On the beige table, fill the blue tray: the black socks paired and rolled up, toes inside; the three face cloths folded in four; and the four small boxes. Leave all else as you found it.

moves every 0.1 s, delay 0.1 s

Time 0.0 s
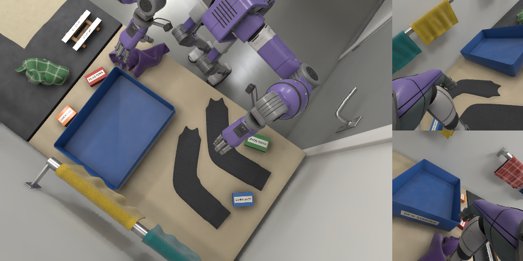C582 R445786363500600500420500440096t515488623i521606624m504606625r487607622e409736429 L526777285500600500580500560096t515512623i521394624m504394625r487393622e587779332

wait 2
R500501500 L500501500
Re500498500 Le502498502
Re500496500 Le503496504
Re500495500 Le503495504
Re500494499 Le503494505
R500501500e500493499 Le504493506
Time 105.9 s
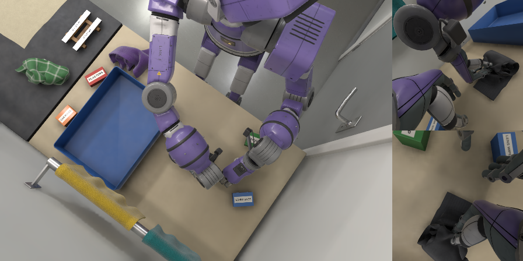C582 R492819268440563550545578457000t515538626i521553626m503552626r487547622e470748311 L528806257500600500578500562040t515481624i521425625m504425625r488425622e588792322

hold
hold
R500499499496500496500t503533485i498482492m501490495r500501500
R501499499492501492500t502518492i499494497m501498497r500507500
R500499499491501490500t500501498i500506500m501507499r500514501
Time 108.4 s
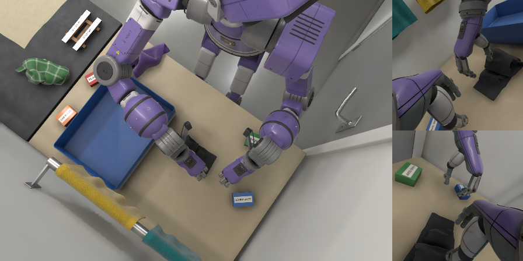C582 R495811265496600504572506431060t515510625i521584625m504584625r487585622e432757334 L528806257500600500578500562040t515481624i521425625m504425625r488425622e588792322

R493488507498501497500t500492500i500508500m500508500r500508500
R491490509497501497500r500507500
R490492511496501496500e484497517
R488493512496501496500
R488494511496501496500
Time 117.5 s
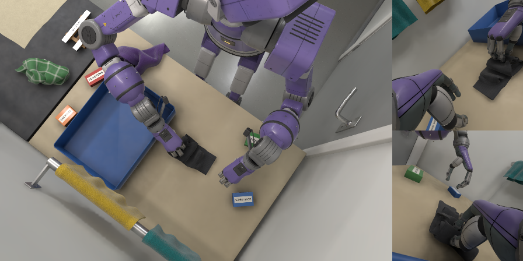C582 R481820280519596477561471427005t516536625i524556626m504556625r487551622e417762368 L528806257500600500578500562040t515481624i521425625m504425625r488425622e588792322

R501499500508498506500 L503500499
R501496499511498509500 L506501498
R501494499512497511500m501490495 L507501498
R501492499512497512500t503534484 L507500498
R500491499513497512500i495481491e503486471 L507500498
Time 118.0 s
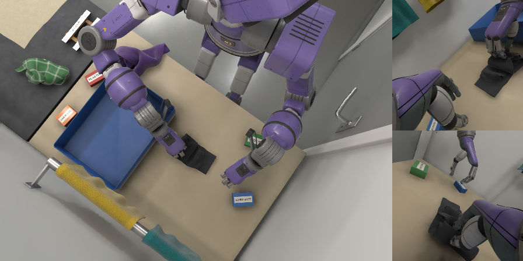C582 R481818280506600494567491426005t516536625i524555626m504556625r487551622e417760361 L531806257500600500578500562040t515481624i521425625m504425625r488425622e589791323

R500491499512497512500m500490496 L506500498
R500492499512496512500 L506500498
R500494500511496512500i491485493 L507501498
R500495500511496512500 L507501498500499500500
R500496501510496512500i492484493 L505500499
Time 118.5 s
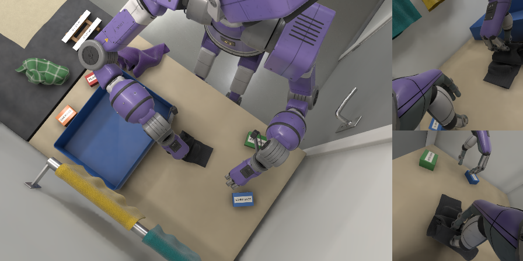C582 R480814281483597515570522432004t515536625i526554626m503555625r487551622e421754346 L534806256500600500578500562040t515481624i521425625m504425625r488425622e591791323

R500497501510496513500i496481491 L503500499
R500497500510496513500
R500497500511496513500
R500497501511496513500
R500497501510496513500
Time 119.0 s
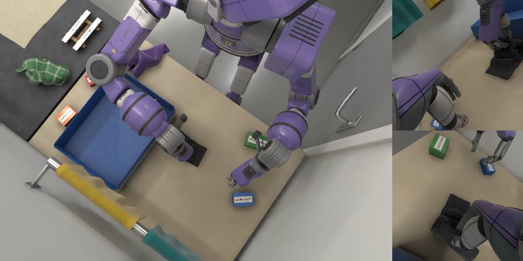C582 R478812282459586531566551444004t513536625i517555625m503555625r487550622e428749333 L535806255500600500578500563040t515481624i521425625m504425625r488425622e592790323

R500498501507497510500
R500498500505498507500
R503499498505498506500
R507500496505497506500
R510501495505496508500
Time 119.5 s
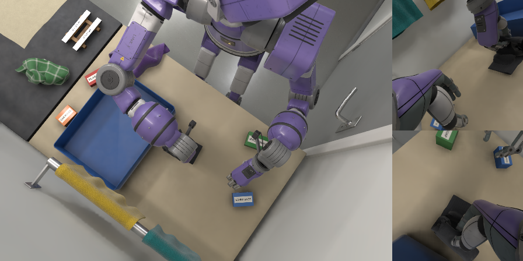C582 R479811282445574538559567455004t513536625i516555625m503554625r487550622e437747324 L535806255500600500578500563040t515481624i521425625m504425625r488425622e592790323

R512501493506496510500
R513501493506496510500
R514501493505496509500
R513502493504496507500
R512504493503496505500
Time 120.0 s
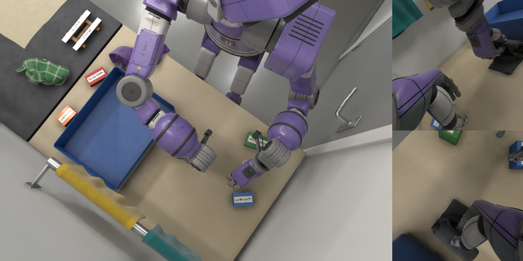C582 R485811279431560540550580467004t514536625i516555625m503554625r487550622e452746315 L535806255500600500578500563040t515481624i521425625m504425625r488425622e592790323

R511505493502497503500
R511504493501498502500
R511504493500498501500
R511505494500498501500e518506499
R511506494500498500500e516507500
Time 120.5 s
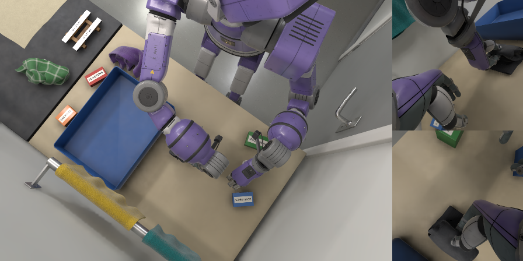C582 R491813275426555538547583472004t514536625i517555625m503554625r487550622e463747312 L535806255500600500578500563040t515481624i521425625m504425625r488425622e592790323

R510507494
R509509495499499498500
R508508495498500498500
R506506496498500498500
R504505498
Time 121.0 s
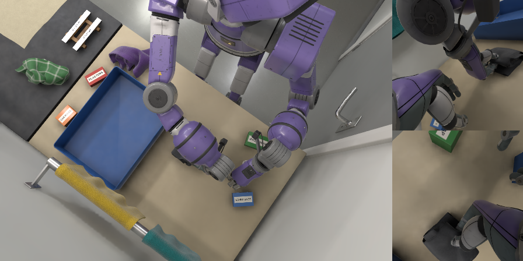C582 R496817272427557537550582471004t514536625i517555625m503554625r487550622e470749311 L535806255500600500578500563040t515481624i521425625m504425625r488425622e592790323

R502503499500500499500
hold
hold
hold
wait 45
R501500500497500495500t504531486i503482492m501493496r501500500
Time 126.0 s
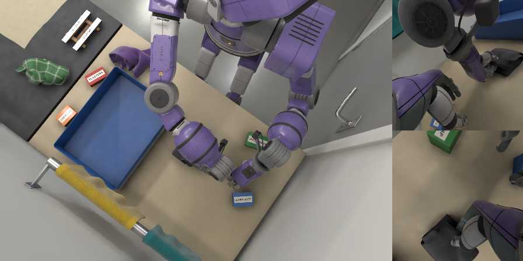C582 R496818271427558536551581471004t514536625i517555625m503554625r487550622e471750311 L535806255500600500578500563040t515481624i521425625m504425625r488425622e592790323

R501499499494500490500t503518493i503491496m501499498r500505500
R500499499493501488500t501502498i504503499m501506500r501506499
R500500500493501487500t501496500i503507500m501507501r500510499
R501500500494500487500t500494500i503507500m500506501r500509499
R501499499494500488500i502505500m500505500r500508500
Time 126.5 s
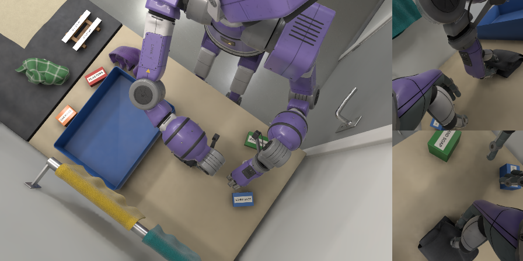C582 R497818271440575529565566463012t515534624i520561625m504561625r488558621e460751315 L535806255500600500578500563040t515481624i521425625m504425625r488425622e592790323

R501499499493501488500t500497500m500501500r500503500
R500499499493501488500t500498500i500501500m500501500r500503501
R500499499494500487500t500494500i499506500m500506500r500507500
R501500499494500487500t500492500i499508500m500509500r500509500
R501500499494501488500e482505513
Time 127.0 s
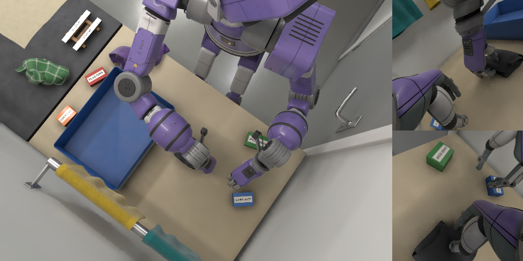C582 R499818270460590519578544455025t515527624i521567625m504566625r488567621e448755321 L535806255500600500578500563040t515481624i521425625m504425625r488425622e592790323

R501499499494500488500
R501499499494500487500
R502500499494501487500
R501500499495501487500
R501499499495500488500t501498500i500502500m500502500r500502500
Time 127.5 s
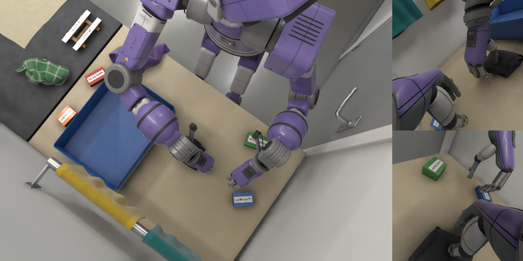C582 R500818269482598509585520451036t515522624i521572625m504572625r488572621e440759329 L535806255500600500578500563040t515481624i521425625m504425625r488425622e592790323

R501496499497500493500t501491500i500508500m500508500r500508500
R501493500499500497500t501484500i500513500m500513500r500513500
R500489500t500477499i500516500m500516500r500515500
R500487500t500481499i500517500m500517499r500517500
R500486500t500484499i500517500m500518499r500518500
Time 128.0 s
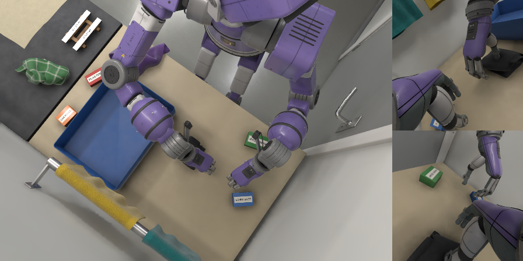C582 R501814269492600505586510450069t515503624i521587625m504587626r488587622e437760333 L535806255500600500578500563040t515481624i521425625m504425625r488425622e592790323

R499486501t500490500i500514500m500515500r500512500
R497486502500501499500i500508499m500509500r500508500
R495487503499501499500r500504500
R492488504499501498500r500503500
R490490505499502498500
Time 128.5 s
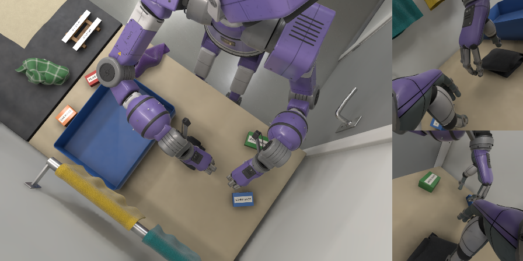C582 R500807270493600504586508449096t515490624i521602626m504604625r487604622e434758333 L535806255500600500578500563040t515481624i521425625m504425625r488425622e592790323

R489492506498502497500
R488494507498502497500
R488495507499503497500
R489495507499503497500
R491496505499502498500
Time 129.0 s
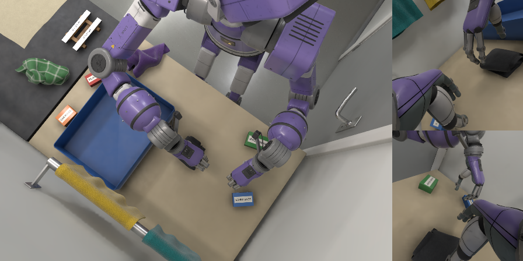C582 R494803272498600502584503446096t515490624i521601626m504605625r487605622e427757340 L535806255500600500578500563040t515481624i521425625m504425625r488425622e592790323

R494497503499501499500
hold
hold
hold
R499505500500499500500t500498499i500505498m500502500r500502500
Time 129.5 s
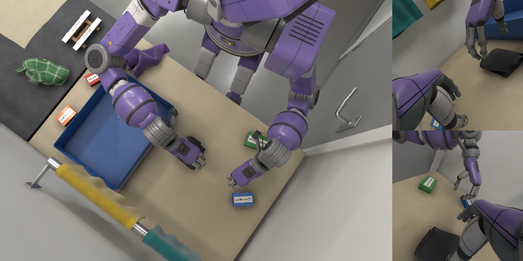C582 R492802274500600500583500444096t515490624i521601626m504605625r487605622e425757343 L535806255500600500578500563040t515481624i521425625m504425625r488425622e592790323

R499510500500498500500
R499515501500498500500
R499518501500497500500t500499500i500504499
R499519500500497500500
R499518500500497500500e503503500
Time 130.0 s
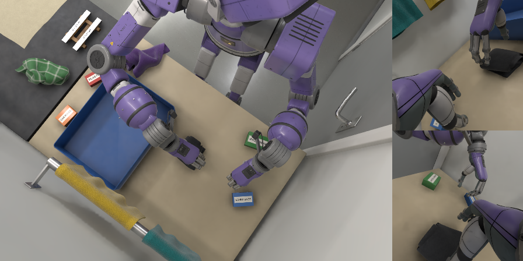C582 R491809274500600500585500447096t515487623i521604625m504606625r487607622e426759344 L535806255500600500578500563040t515481624i521425625m504425625r488425622e592790323

R500518500500498500500
R500519500
R500519501500499500500
R499517500
R500514500
